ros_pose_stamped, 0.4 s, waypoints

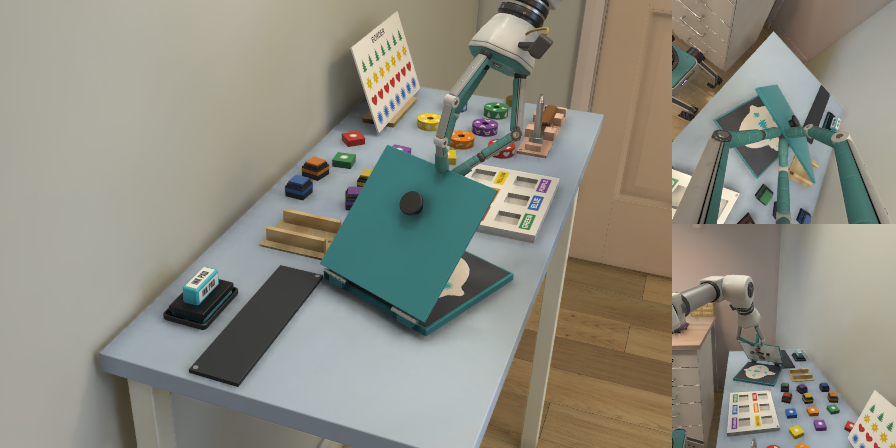R 495 -161 159, 28 53 -80, 95 -6 30, 8, tips 0 -12 198, 9 5 197, -9 4 198. Base. Camera 334 824 648, 26 -83 -50, -95 -30 0
pose: {position: {x: 0.4952, y: -0.1610, z: 0.1594}, orientation: {x: -0.659, y: -0.681, z: -0.306, w: 0.088}}
gripper: {position: 0.0082}
thumb: {thumb_x: 0.0000, thumb_y: -0.0118, thumb_z: 0.1977}
index: {index_x: 0.0087, index_y: 0.0053, index_z: 0.1975}
middle: {middle_x: -0.0087, middle_y: 0.0038, middle_z: 0.1976}
base: {forward: 0.0000, left: 0.0000, turn_left: 0.000}

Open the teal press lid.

pose: {position: {x: 0.5353, y: -0.0842, z: 0.1990}, orientation: {x: -0.690, y: -0.708, z: -0.144, w: 0.041}}
gripper: {position: 0.0084}
thumb: {thumb_x: 0.0000, thumb_y: -0.0114, thumb_z: 0.1974}
index: {index_x: 0.0084, index_y: 0.0055, index_z: 0.1972}
middle: {middle_x: -0.0079, middle_y: 0.0042, middle_z: 0.1976}
base: {forward: 0.0000, left: 0.0003, turn_left: 0.000}
